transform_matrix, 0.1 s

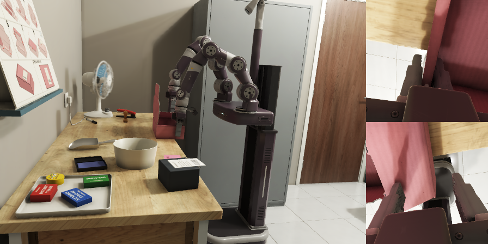R 430 -92 983, 9 8 -99, -1 -100 -8, 69. L 431 142 891, 11 12 -99, -5 -99 -12, 17. Base. Camera 756 1656 1281, -22 -95 -20, -97 22 6
right matrix: 0.996 -0.011 0.086 0.430 -0.018 -0.997 0.081 -0.092 0.085 -0.082 -0.993 0.983; gripper: 0.069
left matrix: 0.993 -0.046 0.108 0.431 -0.059 -0.991 0.117 0.142 0.102 -0.122 -0.987 0.891; gripper: 0.017
base: 0.000 0.000 0.000

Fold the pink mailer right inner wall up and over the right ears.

right matrix: 0.997 -0.011 0.083 0.432 -0.014 -0.999 0.032 -0.075 0.082 -0.033 -0.996 0.949; gripper: 0.070
left matrix: 0.994 -0.061 0.095 0.430 -0.076 -0.984 0.160 0.143 0.084 -0.166 -0.983 0.888; gripper: 0.000
